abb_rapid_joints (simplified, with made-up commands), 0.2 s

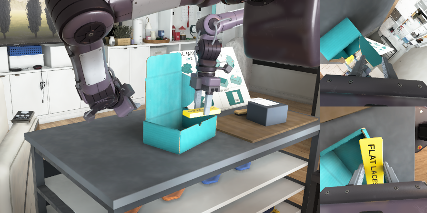R joints 79 32 -100 100 -72 -11 76, 435 -91 116, 1 6 -100, -98 17 0, 44. L joints 48 71 -91 103 7 26 9, 494 161 178, 47 -84 -29, 70 15 70, 40. Torso joints 828. Base. Camera -392 796 462, 74 -62 -27, -64 -77 2
T_ROB_R: MoveAbsJ [78.6,32.1,-100.0,99.5,-72.0,-11.2,75.9], v10, fine, tool0;
T_ROB_R: g_MoveTo 44.0;
T_ROB_L: MoveAbsJ [47.7,71.4,-90.9,102.6,7.4,25.8,9.1], v10, fine, tool0;
T_ROB_L: g_MoveTo 40.0;
Set_torso [827.9];
Set_base [0.0,0.0,0.0];

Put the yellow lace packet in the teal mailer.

T_ROB_R: MoveAbsJ [79.8,26.7,-101.3,94.9,-71.0,-9.0,67.6], v200, fine, tool0;
T_ROB_R: g_MoveTo 42.2;
T_ROB_L: MoveAbsJ [47.7,71.4,-90.9,102.6,7.5,25.9,9.1], v10, fine, tool0;
Set_base [0.0,0.2,0.0];
